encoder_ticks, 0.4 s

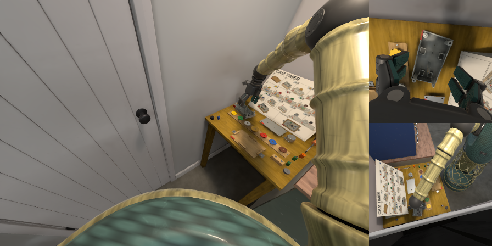R joints 124 4 -4 72 1 -52 -35, 920 -305 877, 0 0 -100, 48 -88 0, 100. Torso joints 564. Camera 130 14 1414, 69 12 -72, 17 -98 0
3462,2095,2004,2866,2058,1456,1653,100,564

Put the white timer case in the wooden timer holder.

3457,2095,2005,2865,2058,1459,1654,100,564
